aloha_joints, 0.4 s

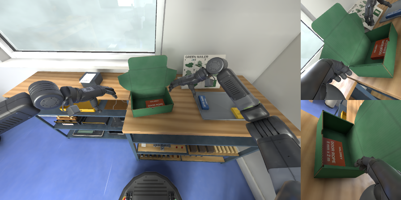R joints 66 38 -41 83 83 -83 -34, 558 -186 103, 0 0 -100, 39 92 0, 96, tips 15 -26 114, 21 119 115, 4 120 116, -12 120 113, -28 116 94. L joints 62 74 -54 126 75 -47 12, 455 217 138, 20 -16 -97, -74 62 -26, 83, tips 15 3 124, 21 -95 125, 4 -96 125, -13 -97 122, -27 -97 106. Torso joints 232. Base. Head 0 42. Camera 125 1 519, 68 0 -74, 0 -100 0
[1.089, 1.297, -0.948, 2.194, 1.314, -0.814, 0.209, 0.87, 0.015, 0.003, 0.124, 0.021, -0.095, 0.125, 0.004, -0.096, 0.125, -0.013, -0.097, 0.122, -0.027, -0.097, 0.106, 1.144, 0.657, -0.723, 1.456, 1.447, -1.451, -0.598, 1.00, 0.015, -0.026, 0.114, 0.021, 0.119, 0.115, 0.004, 0.120, 0.116, -0.012, 0.120, 0.113, -0.028, 0.116, 0.094, 0.232, 0.000, 0.000, 0.000, 0.002, 0.727]

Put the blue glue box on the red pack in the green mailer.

[1.089, 1.296, -0.948, 2.194, 1.313, -0.815, 0.209, 0.87, 0.015, 0.002, 0.124, 0.021, -0.096, 0.125, 0.004, -0.096, 0.125, -0.013, -0.096, 0.122, -0.027, -0.097, 0.106, 1.086, 0.794, -0.693, 1.532, 1.362, -1.351, -0.365, 1.00, 0.015, -0.026, 0.114, 0.021, 0.119, 0.116, 0.004, 0.121, 0.116, -0.012, 0.120, 0.113, -0.028, 0.117, 0.092, 0.232, 0.000, 0.000, 0.000, 0.003, 0.727]
